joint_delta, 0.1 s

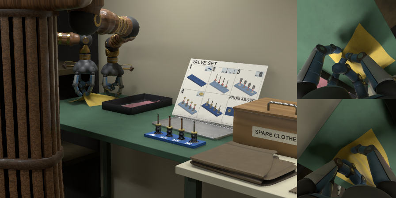R joints 18 85 -108 46 99 -74 -118, 892 -191 867, 0 0 -100, -82 57 0, 0, tips 0 35 115, 32 0 179, 0 -7 139, -32 0 179. L joints 11 79 -92 76 80 -85 -59, 732 -75 901, 0 0 -100, 57 82 0, 0, tips 0 8 178, 37 0 178, 0 -11 179, 26 0 114. Torso joints 337. Base. Camera -1744 -708 1377, 97 11 -20, 12 -99 0

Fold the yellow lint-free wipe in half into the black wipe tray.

Rt500500507i500500500m500494491r500500500 L500504499501505499501500t500497498i501500500m500506496r500500500 B500500500
